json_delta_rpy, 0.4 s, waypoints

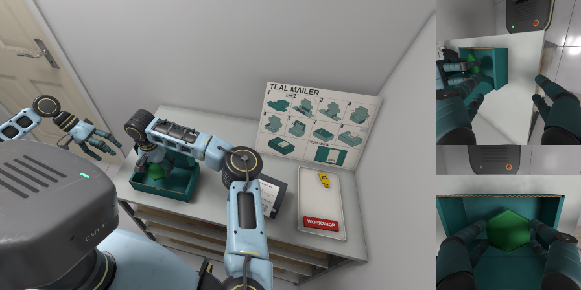R 405 117 892, 0 0 -100, -1 100 0, 67, tips 19 -41 131, 19 42 131, -19 42 131, -19 -41 131. L 405 305 933, 0 -58 -82, 0 82 -58, 85, tips 19 51 131, 19 -51 131, -19 -50 131, -19 50 131. Base. Camera 47 -204 1548, 61 17 -78, 25 -97 -1

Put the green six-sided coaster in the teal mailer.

{"right": {"position": {"x": 3.1, "y": 1.1, "z": -16.7}, "grip": 0.47, "thumb": {"thumb_x": 0.0, "thumb_y": 15.3, "thumb_z": -1.6}, "index": {"index_x": 0.0, "index_y": -26.7, "index_z": -4.0}, "middle": {"middle_x": 0.0, "middle_y": -27.7, "middle_z": -4.0}, "ring": {"ring_x": 0.0, "ring_y": 26.6, "ring_z": -4.0}}, "left": {"position": {"x": -0.1, "y": -0.2, "z": 0.1}, "rotation": {"roll": 0.1, "pitch": 0.0, "yaw": 0.0}, "thumb": {"thumb_x": 0.0, "thumb_y": 0.4, "thumb_z": 0.4}, "index": {"index_x": 0.0, "index_y": -0.1, "index_z": -0.2}, "middle": {"middle_x": 0.0, "middle_y": 0.3, "middle_z": -0.3}, "ring": {"ring_x": 0.0, "ring_y": 0.3, "ring_z": -0.1}}}
